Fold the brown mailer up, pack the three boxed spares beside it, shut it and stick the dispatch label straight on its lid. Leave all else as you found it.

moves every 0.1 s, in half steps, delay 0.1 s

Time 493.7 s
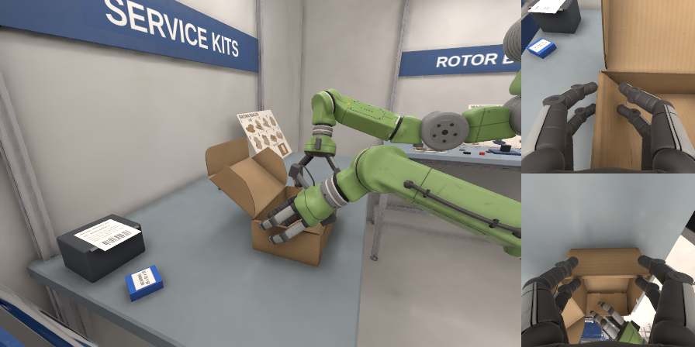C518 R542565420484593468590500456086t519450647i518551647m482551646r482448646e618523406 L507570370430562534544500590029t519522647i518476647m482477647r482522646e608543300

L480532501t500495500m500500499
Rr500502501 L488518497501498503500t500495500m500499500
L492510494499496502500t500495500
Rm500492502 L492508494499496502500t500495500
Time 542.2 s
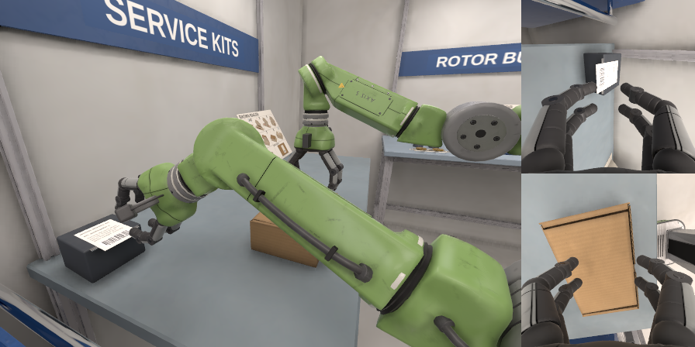C518 R533554394501600500581499441084t518450646i518549647m482549646r482450647e595515355 L445549347426553542454415527033t519525646i518476647m482476647r482525647e549536273

Rt500501500i500499500m500499500r500501500 L488532507504500508500i500501500m500501500r500499500
Rt500507500i500493500m500493500r500506500 L472566512508500513500t500496500i500505500m500505500r500495500
Rt500512500i500488500m500488500r500512500 L465578515510500517500
Ri500488500m500488500r500512500 L463568516510500517500t500496500i500505500m500505500r500495500
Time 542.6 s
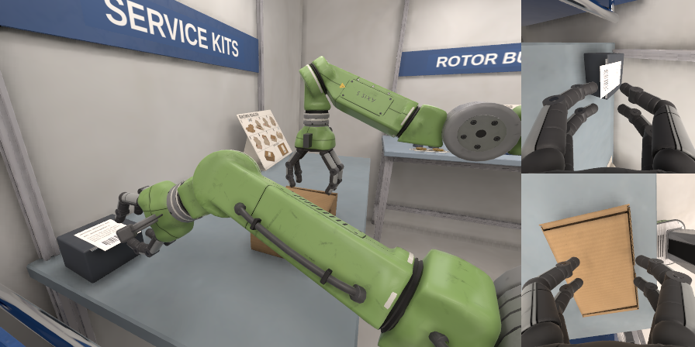C518 R534554395500600499581499441076t518454646i518546647m482546646r482453647e595515355 L441558350423547544459412524029t519523646i518478647m482478647r482522647e548538273

Rt500507500i500488500m500488500r500512500 L464548517t500496500i500505500m500505500r500495500
Rt500508500i500488500m500488500r500512500 L463526518t500496500i500505500m500505500r500495500
Rt500511500i500488500m500488500r500512500 L468510519t500496500i500505500m500505500r500495500
Rt500511500i500488500m500488500r500512500 L474504514t500496500i500505500m500505500r500495500
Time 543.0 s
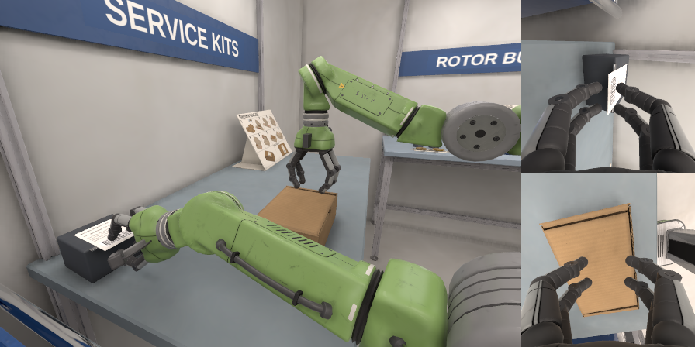C518 R534554395500600500581499441050t518465646i518531647m482531647r482468647e595515355 L433567354421541545464409520018t519518646i518484647m482484647r482517647e544539277

Rt500511500i500488500m500488500r500512500 L486500507t500496500i500505500m500505500r500495500
Rt500511500i500488500m500488500r500512500 Lt500496500i500505500m500505500r500495500
Rt500511500i500489500m500489500r500512500 Lt500496500i500505500m500505500r500495500
Rt500511501i500494500m500495500r500506500 Lt500496501i500506500m500505500r500495500
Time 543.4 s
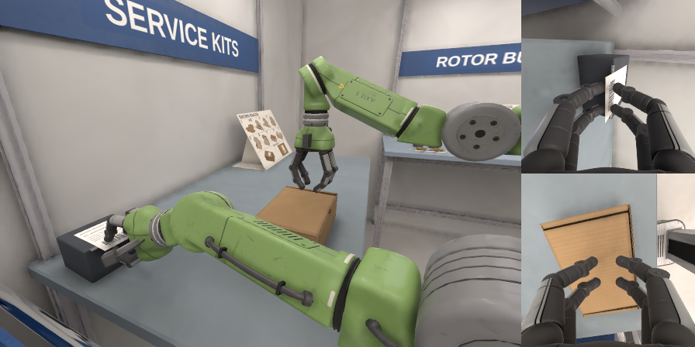C518 R534554395500600499581499441022t518480646i518517647m482517647r482482647e595515355 L430567356421541545465409521007t519513646i518489647m482489647r482511647e540536279

Rt500504501i500495500m500495500r500505500 Lt500496501i500506500m500505500r500494500
Rt500502500i500498500m500499500r500502500 Lt500495500m500505500
Rt500503498i500493498m500492498r500508498 L501498498t500498499i500502499m500502499r500498499
Rt500502500i500499500m500499500r500501500 Lt500494497i500509495m500509495r500491495
